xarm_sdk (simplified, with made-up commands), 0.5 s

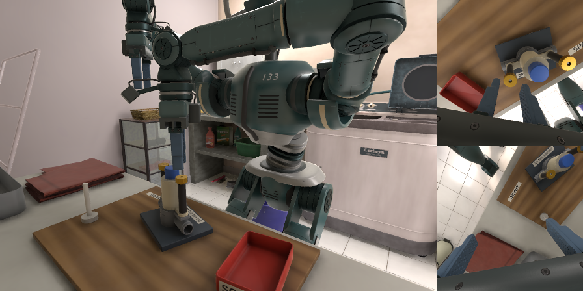R 371 -191 1140, 0 0 -100, 65 76 0, 110. L 438 57 986, -1 0 -100, -70 -72 0, 32. Base. Camera 714 437 1125, -70 -68 -23, -70 72 0
right.set_servo_cartesian([371.0, -190.6, 1139.8, 179.7, 0.1, 139.8])
right.set_gripper_position(850)
left.set_servo_cartesian([438.0, 57.1, 986.5, 179.7, 0.4, -44.1])
left.set_gripper_position(251)
base.move(0.0, 0.0, 0.0)

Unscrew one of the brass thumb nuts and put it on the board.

right.set_servo_cartesian([370.9, -190.7, 1139.8, 179.7, 0.1, 139.8])
left.set_servo_cartesian([437.1, 57.7, 965.0, 179.7, -0.1, -45.5])
base.move(-0.2, -0.1, 0.0)
